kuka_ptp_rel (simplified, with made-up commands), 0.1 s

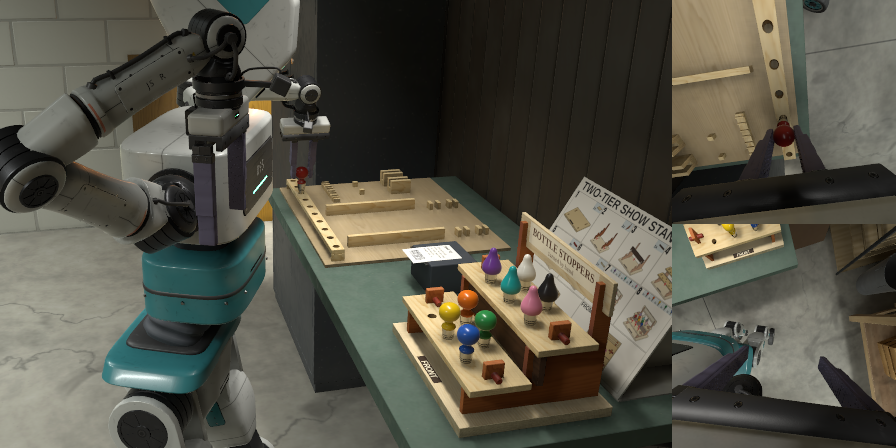R joints 28 121 28 121 150 -115 45, 179 -319 372, 0 0 -100, 0 -100 0, 128. L joints 80 132 -85 101 81 -84 -96, 75 720 99, -11 24 -97, -91 -41 0, 36. Torso joints 386. Base. Camera 504 -1326 786, -15 92 -37, 99 17 2

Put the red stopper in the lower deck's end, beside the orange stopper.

R: PTP_REL {A1 -0.06, A2 0.07, A3 0.04, A4 -0.01, A5 0.03, A6 0.05, A7 -0.01}
L: PTP_REL {A1 -0.65, A2 0.17, A3 3.31, A4 1.22, A5 1.30, A6 -2.10, A7 -0.07}
L: GRIP(0.0)
